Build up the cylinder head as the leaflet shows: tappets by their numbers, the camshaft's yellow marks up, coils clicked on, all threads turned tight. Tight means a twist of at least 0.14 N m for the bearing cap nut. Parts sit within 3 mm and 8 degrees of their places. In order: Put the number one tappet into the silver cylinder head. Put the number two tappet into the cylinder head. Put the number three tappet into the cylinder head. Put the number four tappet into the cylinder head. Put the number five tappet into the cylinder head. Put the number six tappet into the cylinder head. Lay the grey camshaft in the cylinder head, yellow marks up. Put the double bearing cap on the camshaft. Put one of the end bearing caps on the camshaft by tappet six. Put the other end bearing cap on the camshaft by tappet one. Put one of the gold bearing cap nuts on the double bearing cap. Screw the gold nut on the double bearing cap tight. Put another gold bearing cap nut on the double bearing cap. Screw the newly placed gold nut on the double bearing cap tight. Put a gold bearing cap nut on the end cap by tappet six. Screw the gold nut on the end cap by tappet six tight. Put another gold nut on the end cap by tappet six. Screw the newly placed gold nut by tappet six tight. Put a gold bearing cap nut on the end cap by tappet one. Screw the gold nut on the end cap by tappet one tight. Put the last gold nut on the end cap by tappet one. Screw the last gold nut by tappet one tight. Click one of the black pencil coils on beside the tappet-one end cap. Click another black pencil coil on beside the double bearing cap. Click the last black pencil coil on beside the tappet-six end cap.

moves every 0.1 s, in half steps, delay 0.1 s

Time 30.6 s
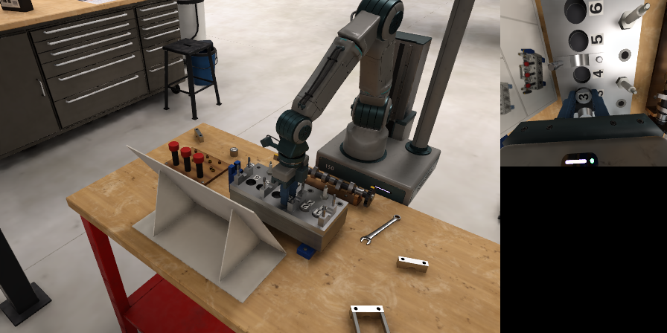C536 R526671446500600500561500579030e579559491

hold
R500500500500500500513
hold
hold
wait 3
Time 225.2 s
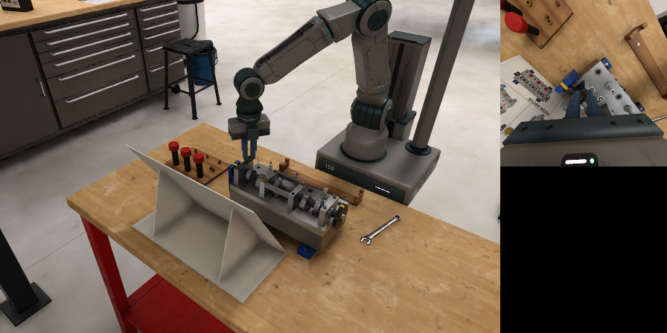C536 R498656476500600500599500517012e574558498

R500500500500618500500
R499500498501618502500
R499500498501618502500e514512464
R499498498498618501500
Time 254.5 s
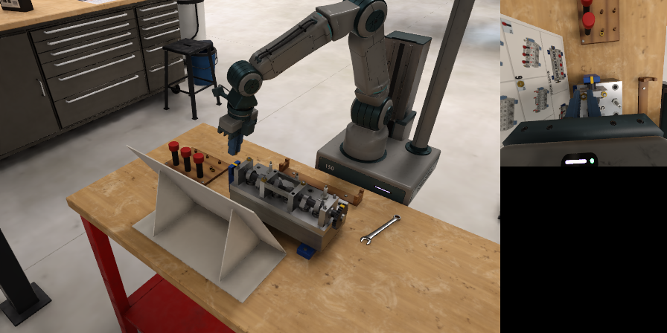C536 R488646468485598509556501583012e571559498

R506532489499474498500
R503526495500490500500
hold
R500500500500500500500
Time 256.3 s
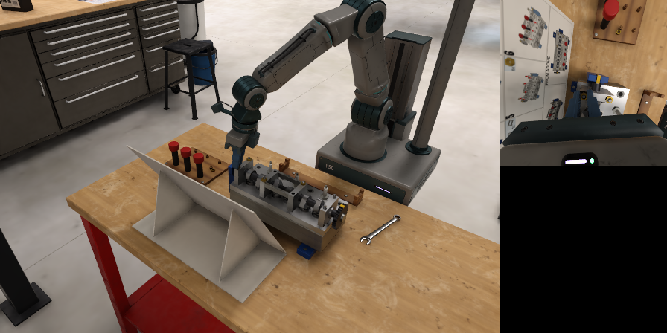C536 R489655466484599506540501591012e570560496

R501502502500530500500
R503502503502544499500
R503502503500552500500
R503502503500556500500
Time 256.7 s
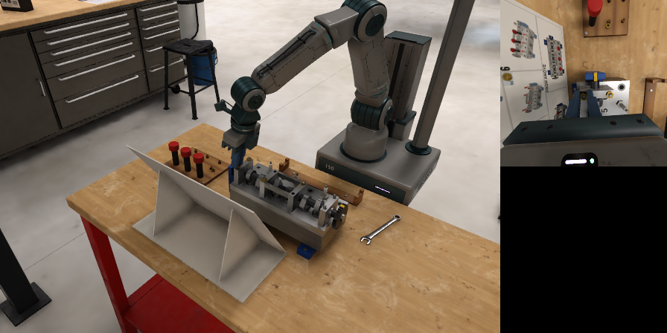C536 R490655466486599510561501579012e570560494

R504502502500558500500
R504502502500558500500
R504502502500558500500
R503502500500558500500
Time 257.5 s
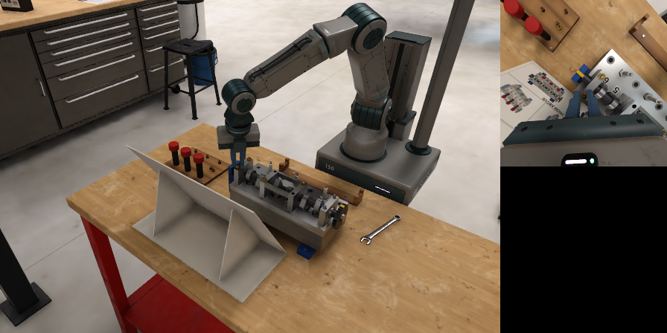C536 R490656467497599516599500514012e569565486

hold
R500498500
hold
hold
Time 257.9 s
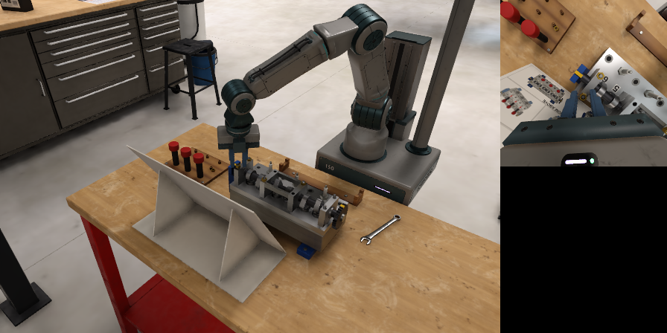C536 R491656467498599516599500511023e569566485

hold
R499500498497484500500
R499500498496468498500
R500500500493454498500
R499500498492444497500
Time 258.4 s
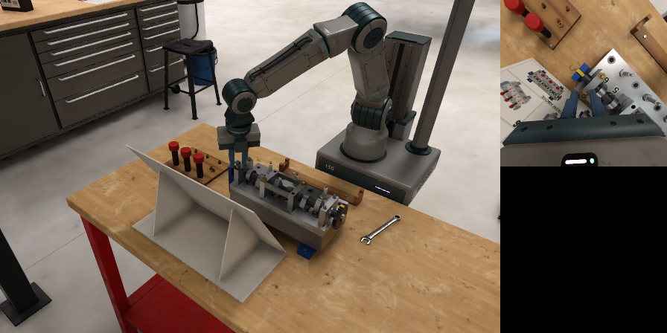C536 R491656466497599514597500523023e569565487

R499500498490440495500
R500502497492440494500
R500500497492440494500
R502500499493440492500
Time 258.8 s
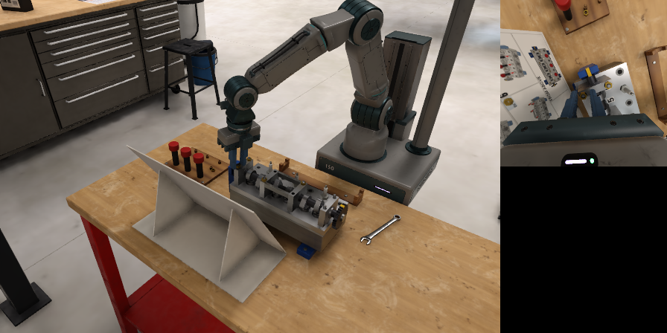C536 R490656466495600506579500562023e567562493

R502502499493438492500
R502502499493442492477
R502500499496466495500e494502502
R501498502500488497500
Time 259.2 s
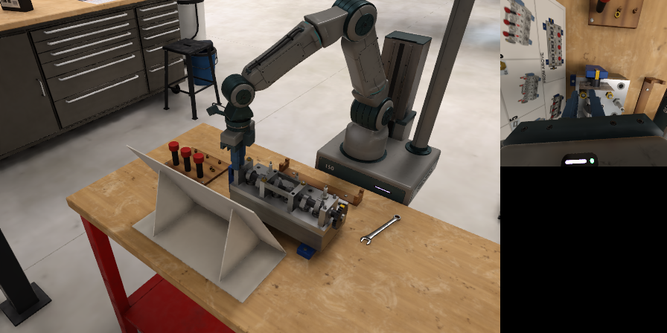C536 R491656465499600500543501590013e564561498

hold
hold
hold
R500498500500546500500
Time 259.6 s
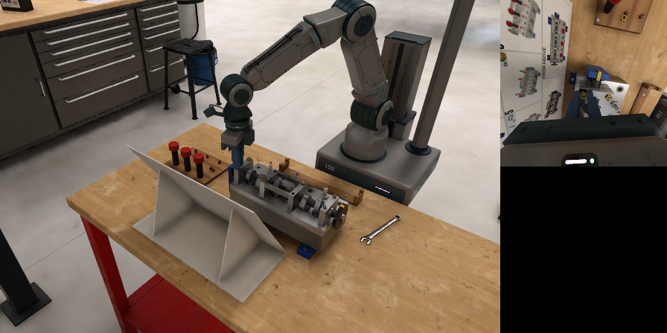C536 R491656465500600500538500592012e564562497

R500498500500590500500
R501498502501610502500
R501498502501614502500
R501498502500618500500
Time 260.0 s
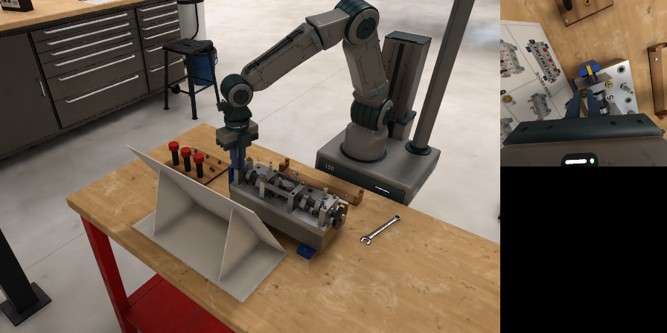C536 R491656465500600500581500559012e566562495

R501498502500618500500e515508471
R501498502500618500500
R501498502500618500500
R501498502500618500500
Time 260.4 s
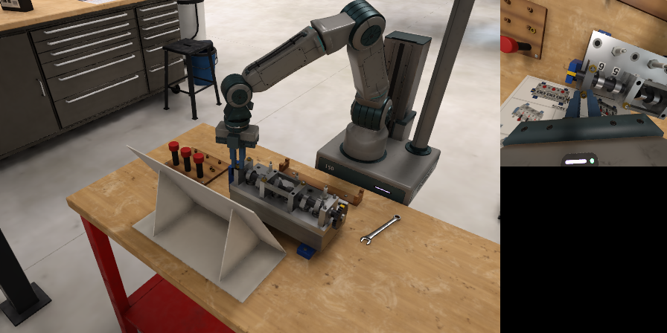C536 R490656465500600499593500464012e568564489

R501496502501618502500e515512466
R501496502500618500500
R501496502500618500500
R501496502500618500500e515518463
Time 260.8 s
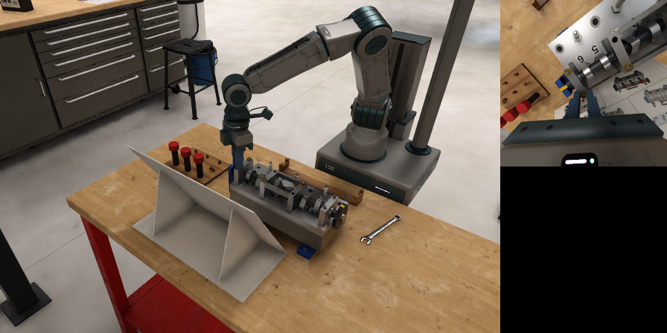C536 R490656465500600499541499409012e571566483

R503496500500618500500
R503496500501616502500
R503496500501616502500
R503494500498618501500e514528458
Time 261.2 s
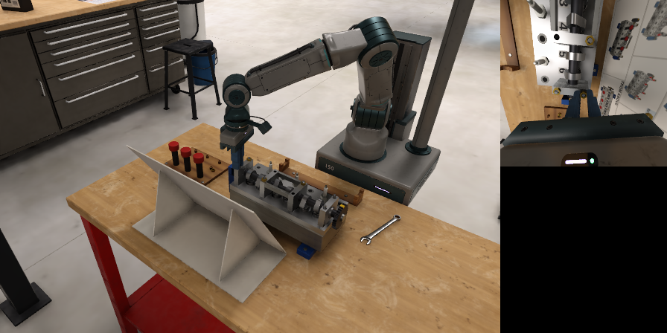C536 R490657466500600500455500411012e574570475

R503494500498618501500
R502494499500618500500
R502494499500618500500
R502494499498618501500e510536460
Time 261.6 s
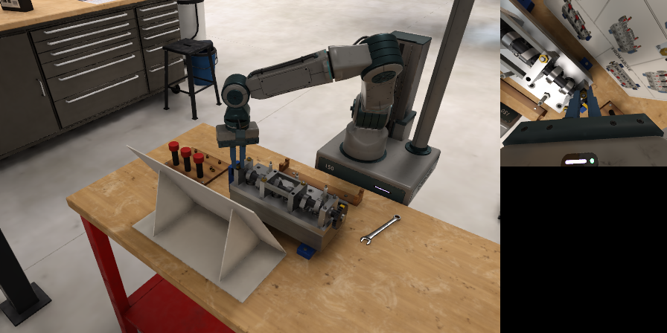C536 R490657466500600500401500490012e576577466

R502494499498618501500
R502494499500616503500
R502492499500610503500e505538469
R502492499500584500500e503532476
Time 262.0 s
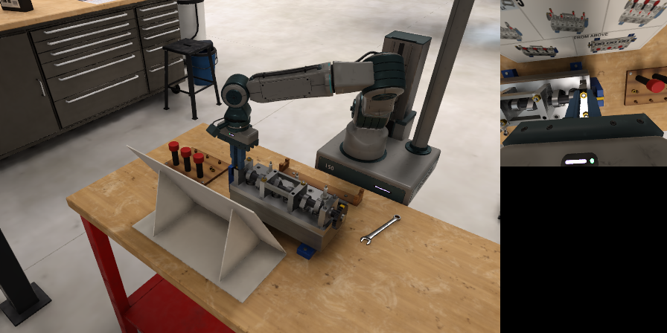C536 R491657466500600500429500570012e578585458

R502492499500550500511
R502492499498522501500
R502494499500506500500
R498502501
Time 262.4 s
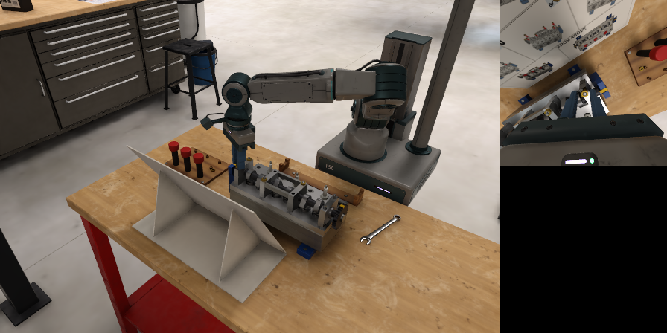C536 R491656465499600499456500590023e579590454

hold
hold
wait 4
R500500503
hold
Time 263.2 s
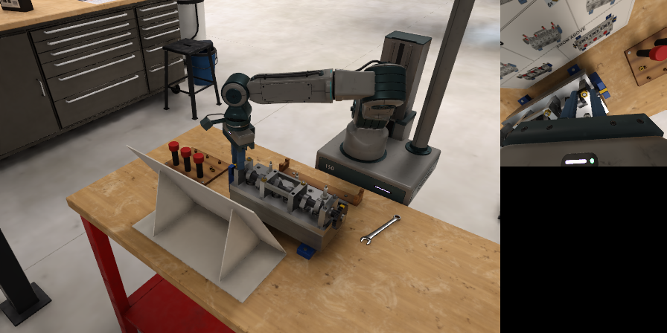C536 R491656465500600500456500590023e578590454

hold
hold
R500500500500460500500
R500500500500416500500
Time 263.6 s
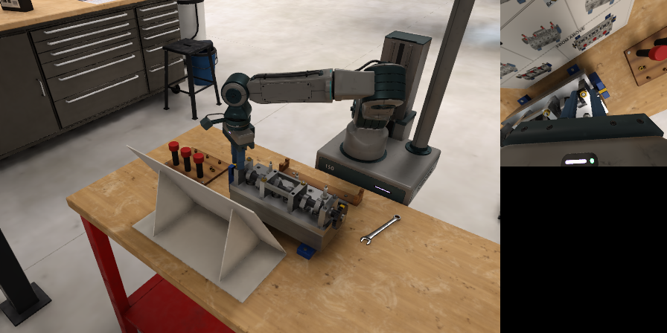C536 R491656466500600500452500588023e578590454

R501500502500394500500e498464528
R501500502502386499500
R500500500502382499500
R498500501500382500500e493464538
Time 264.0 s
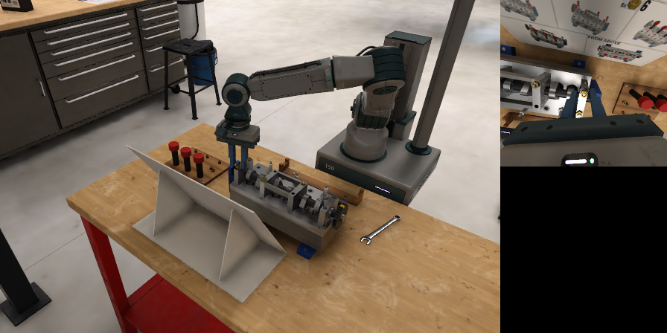C536 R491656466500600500403500526023e578582460

R498500501500384500500
R502500499502382499500
R500498500500382500500
R500500500500382500500e490472538
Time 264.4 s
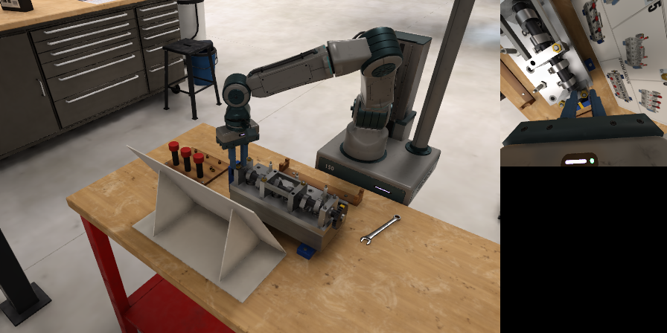C536 R491656466500600500419500441023e576575469

R500500500502382499500
R500500500502382499500
R498500501500384500500
R500500500500384500500e488484532
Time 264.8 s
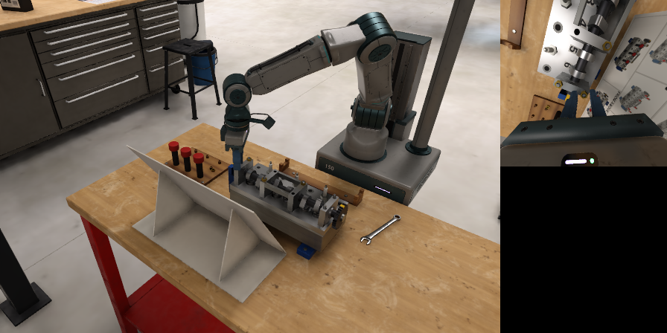C536 R491656466500600500495500400023e573569478

R502500499502382499500
R500500500502382499500
R500500503499382498500
R500500500499382498500e488490526
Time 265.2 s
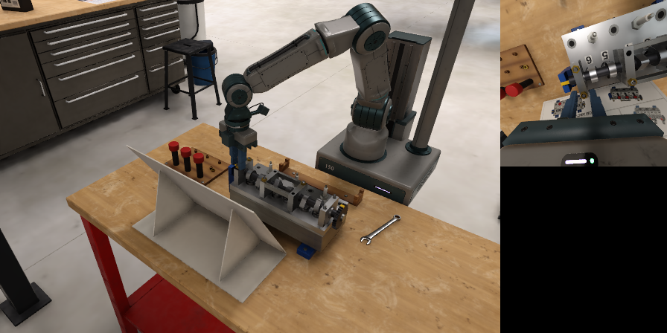C536 R491656466500600500566500425023e570565485

R500500500500382500500
R500500497500382500500
R500500500500384500500
R500502500500384500500
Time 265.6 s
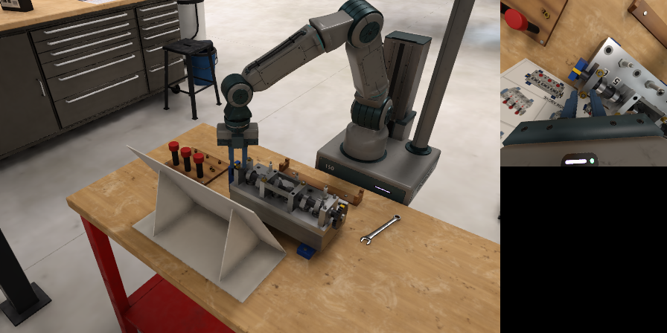C536 R491656466500600499600500505023e567563491

R500500500500382500500
R500500503500390500477e492496518
R498500501500432500500
R502500499500476500500
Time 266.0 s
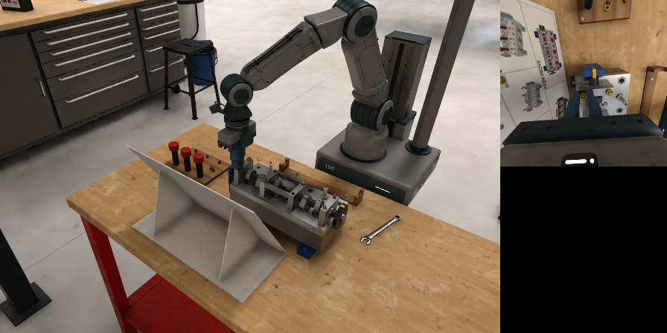C536 R490656466500600499562501579015e565562496

hold
hold
hold
R504500502502530499500
R504500502500564500500
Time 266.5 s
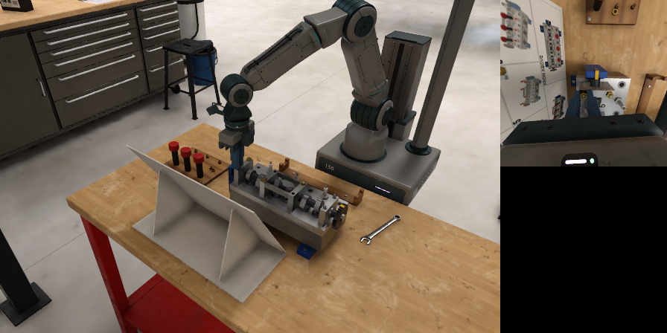C536 R490656466499600499552501585012e565562497

R503500500500592500500
R503500500500608500500
R503500500500616500500
R503500500500618500500e513508470
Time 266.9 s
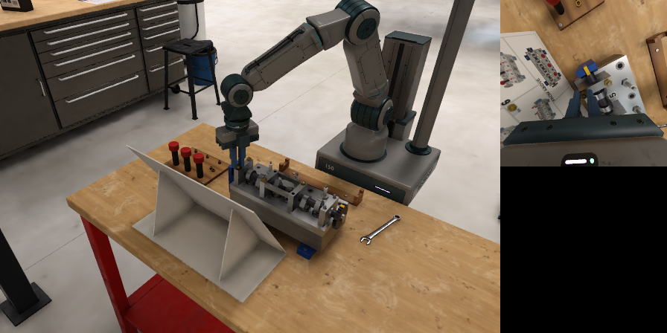C536 R490656466499600500592501539012e566562494

R502500499500618500500
R500500500500618500500
R500498500500618500500
R500498500498616501500e515514466
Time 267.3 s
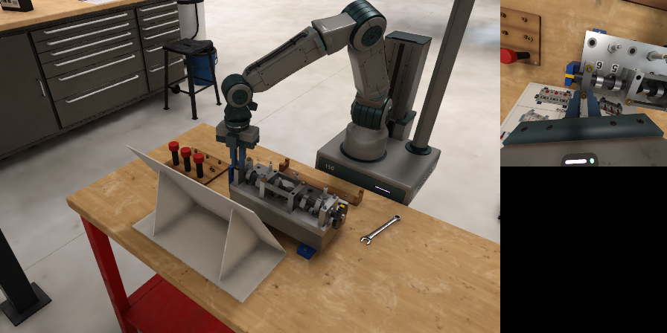C536 R491656466500600500588500453012e569564488

R500498500498616501500
R498498501500616500500
R498498501500616500500
R498498501500618503500
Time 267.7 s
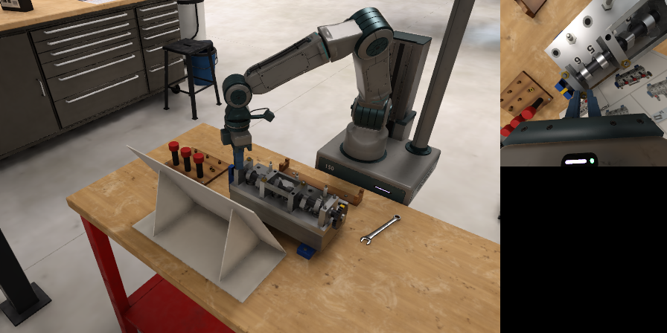C536 R491657466500600500520499402012e572567481

R498498501500618503500e515522460
R498496501501616502500
R500496503500616500500
R500496503498616501500e513530460
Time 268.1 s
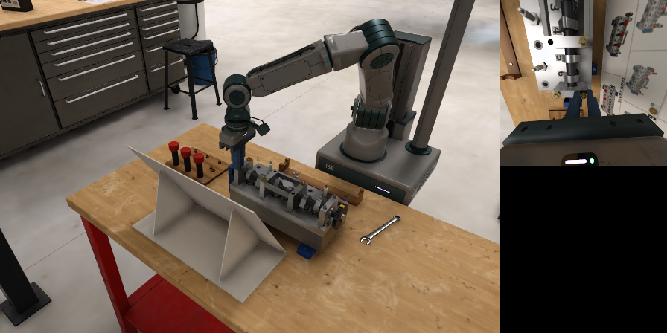C536 R491657465500600500437500422012e575572472

R500496503501618502500
R500496503501618502500
R501496504500616500500
R501496504500616500500e508540461
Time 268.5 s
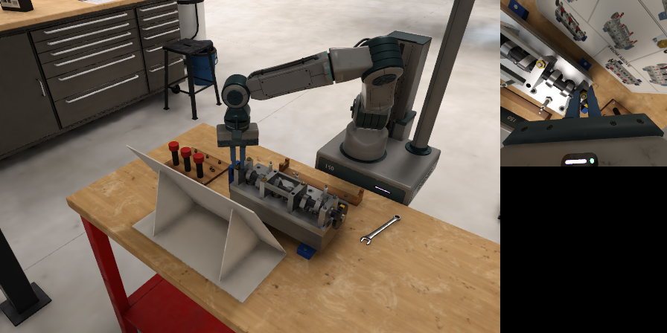C536 R490657465500600499400500500012e577579464

R501494504501616502500
R503494503501618502500
R503494503500618500500
R503494503500610500500e501540470
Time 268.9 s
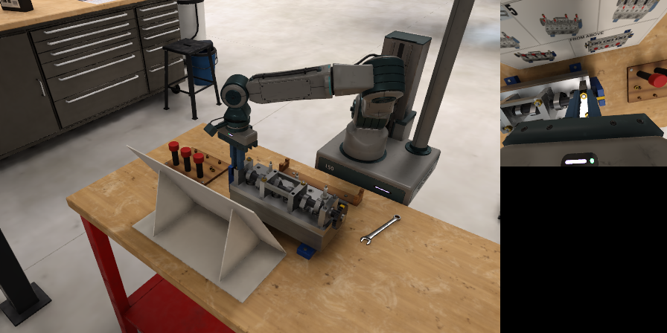C536 R490657465500600499436500577012e578588456

R504494502500582500500
R504494502500550500511
R504494502500522500500
R503496500500506500500
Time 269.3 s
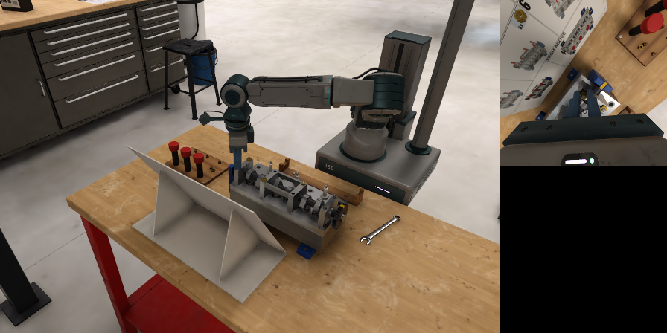C536 R490657466500600500491500600012e578594451

R500502500
hold
hold
hold
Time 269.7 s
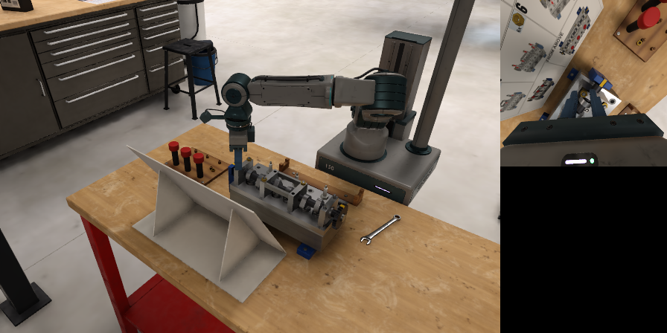C536 R491656466500600499496500600023e578594451

R498500501502456499500
R498500501502412499500e500474518
R498500501500392500500
R500500500500386500500
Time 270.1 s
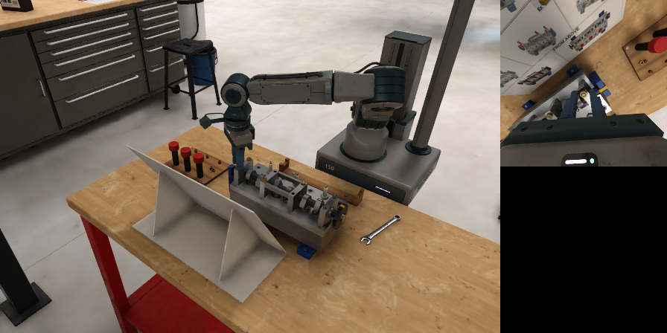C536 R491657466500600500455500590023e578591453

R501500502500382500500e499458533
R501500502502382499500
R500500500502382499500
R500500500500382500500e493464538
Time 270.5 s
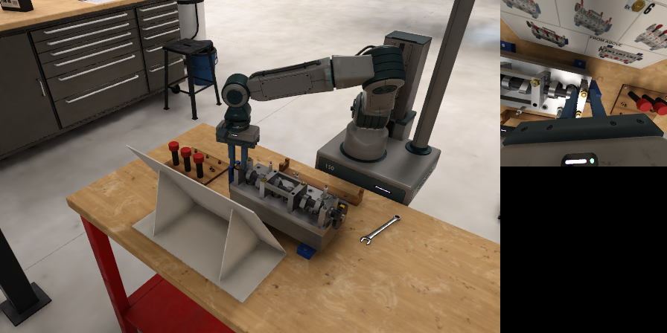C536 R491657466500600500406500533023e578582460

R500500500500382500500
R500500500500382500500
R498498501500384500500
R500498503502384499500e489474536
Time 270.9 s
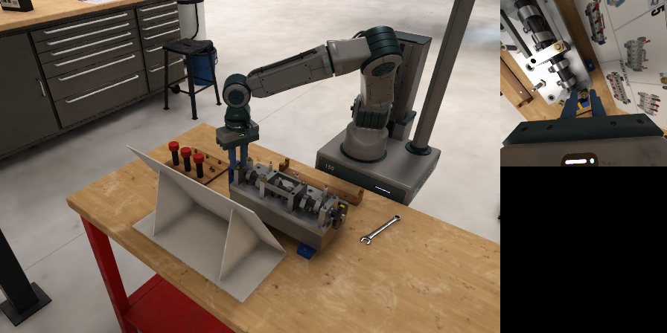C536 R491657466500600499422499438023e576574469

R502500499502382499500
R500502497500382500500
R500500503500382500500e488480535
R500500503502382499500
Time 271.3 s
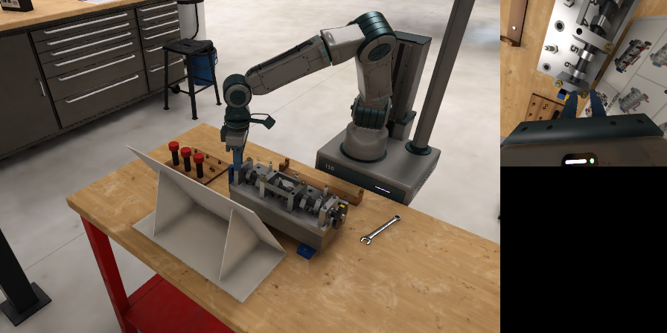C536 R491657466500600499499499400023e573568478

R502500499502382499500
R500500500500384500500
R500500500500384500500
R500500500500382500500e488492526
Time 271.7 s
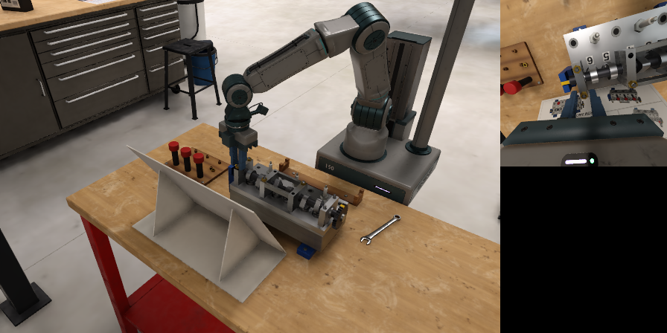C536 R491656466500600500577500436023e570565485

R500500500502382499500
R500500500502382499500
R500500500499382498500
R500500500499390498477
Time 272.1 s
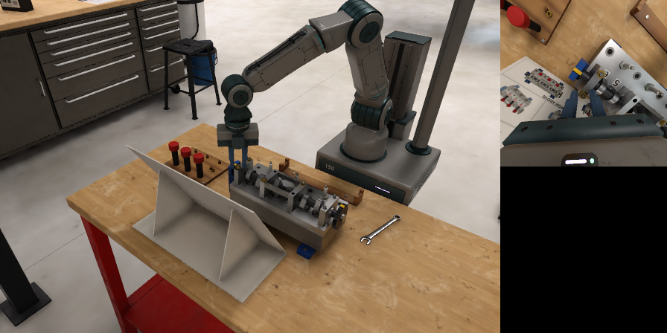C536 R491657466500600500598500520023e567563491

R500500500500432500500
R500500500500476500500
hold
hold
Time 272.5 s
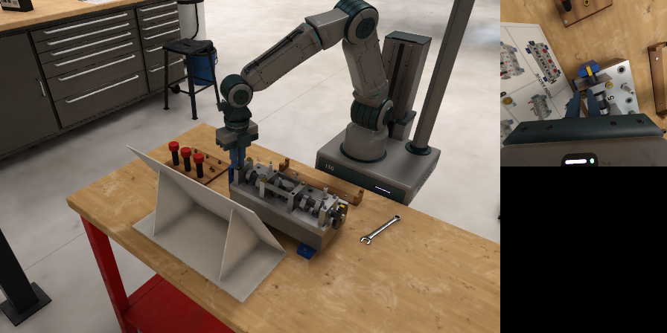C536 R490656466500600500581500558012e565562495

hold
R503500500500530500500e507502486
R503500500500564500500
R501500502500590500500
R501500502500608500500
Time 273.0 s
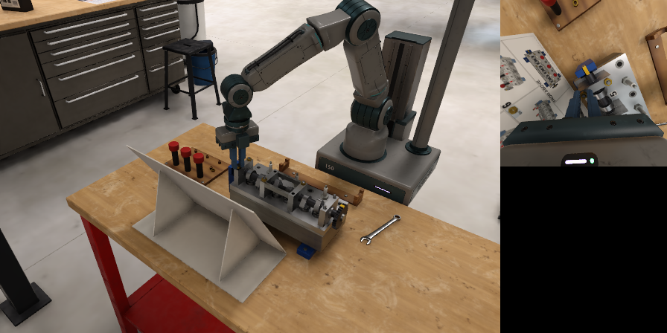C536 R490656466500600499592500538012e567562493

R501500502500618500500
R501500502500618500500
R500500500500618500500e515512466
R500500500500618500500
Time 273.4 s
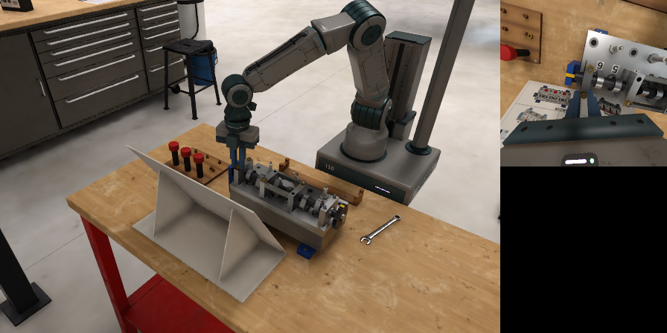C536 R491657466500600499590500456012e569564488

R500498500500618500500
R500498500500616500500
R498498501500616500500e515520463
R498498501498618501500
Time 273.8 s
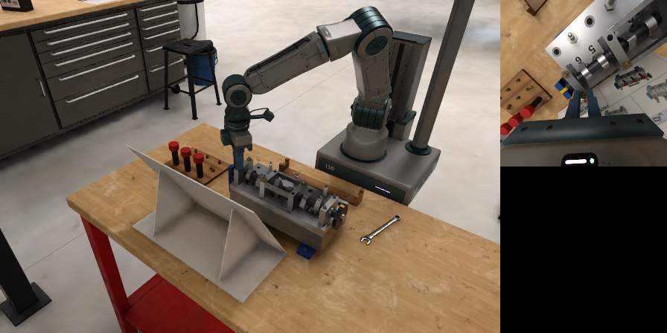C536 R491657466500600500523500403012e572567481

R498498501501618502500
R500498503501618502500e514524458
R500498503500616503500
R500496503500616503500
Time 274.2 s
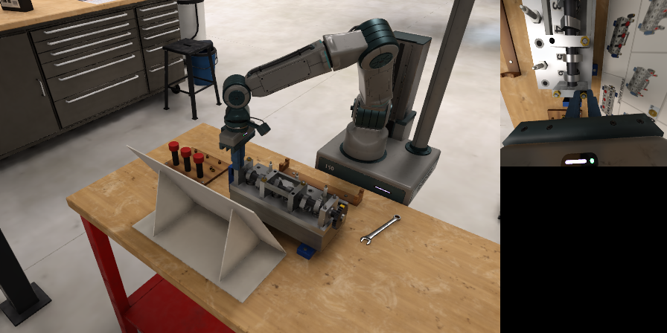C536 R491657465500600500448500415012e575572472

R500496503500618500500e511534458
R500496503500618500500
R500496503501618502500
R501496504501618502500e508540461
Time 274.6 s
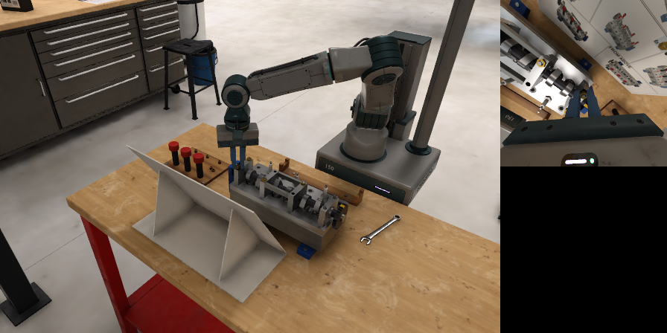C536 R490657465500600499400500497012e577579464

R503496503500616500500
R503496503498616501500
R503496503501618502500e505544466
R503494503500612500500
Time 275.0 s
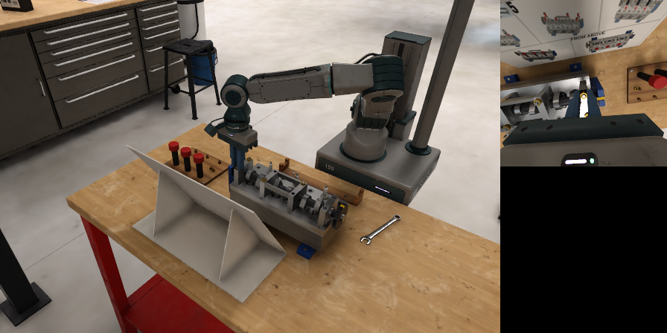C536 R490657466500600499435501576012e578587456

R504494502500582500500
R504494502500550500511
R504494502500524500500
hold
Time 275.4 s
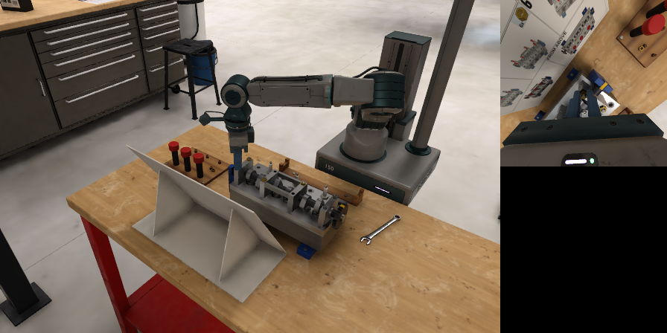C536 R490657466500600499489501599012e578594452

hold
hold
R500502500
hold
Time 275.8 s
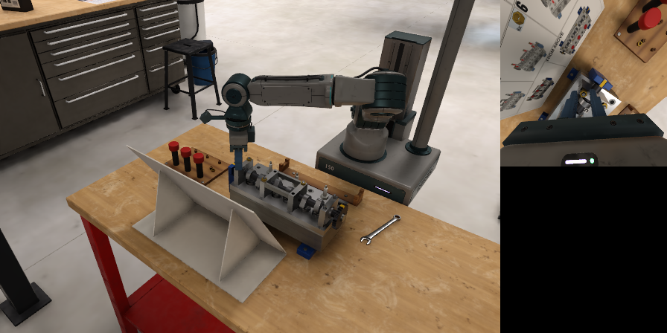C536 R491657466500600499495501600023e578593452

hold
hold
R498500501502456499500e498492504
R498500501502412499500
R498500501500392500500
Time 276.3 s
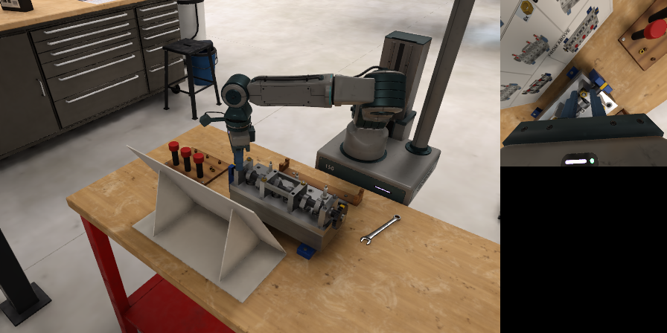C536 R491657466500600500473500596023e578593452

R501500502500386500500e502460530
R500498500502382499500
R500500500502382499500
R500500500500382500500e496462535
